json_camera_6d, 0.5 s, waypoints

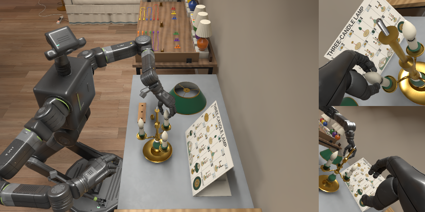R -190 243 992, 43 22 87, 51 -86 -3, 49, tips 15 15 124, 24 79 125, 6 78 125, -10 40 66, -22 39 60. L 36 43 1353, 0 72 69, -89 -31 32, 24, tips 16 -28 124, 24 -67 125, 6 -67 125, -9 -40 62, -21 -39 56. Base. Camera 1197, 0 -73 -69
{"right": {"position": [-0.190, 0.243, 0.992], "rotation": [-0.744, -0.457, 0.487, 0.508, -0.861, -0.031], "gripper": 0.049, "thumb": [0.015, 0.015, 0.124], "index": [0.024, 0.079, 0.125], "middle": [0.006, 0.078, 0.125], "ring": [-0.010, 0.040, 0.066], "little": [-0.022, 0.039, 0.060]}, "left": {"position": [0.036, 0.043, 1.353], "rotation": [-0.451, 0.614, -0.648, -0.893, -0.313, 0.324], "gripper": 0.024, "thumb": [0.016, -0.028, 0.124], "index": [0.024, -0.067, 0.125], "middle": [0.006, -0.067, 0.125], "ring": [-0.009, -0.040, 0.062], "little": [-0.021, -0.039, 0.056]}, "base": [0.000, 0.000, 0.000]}

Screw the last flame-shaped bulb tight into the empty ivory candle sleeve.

{"right": {"position": [-0.191, 0.244, 0.992], "rotation": [-0.744, -0.457, 0.488, 0.508, -0.861, -0.031], "gripper": 0.049, "thumb": [0.015, 0.015, 0.124], "index": [0.024, 0.078, 0.125], "middle": [0.006, 0.078, 0.125], "ring": [-0.010, 0.040, 0.066], "little": [-0.021, 0.039, 0.060]}, "left": {"position": [0.037, 0.043, 1.353], "rotation": [-0.964, 0.180, -0.194, -0.265, -0.661, 0.702], "gripper": 0.009, "thumb": [0.015, -0.036, 0.122], "index": [0.023, -0.062, 0.124], "middle": [0.006, -0.062, 0.123], "ring": [-0.010, -0.041, 0.058], "little": [-0.021, -0.041, 0.052]}, "base": [0.000, 0.000, 0.000]}
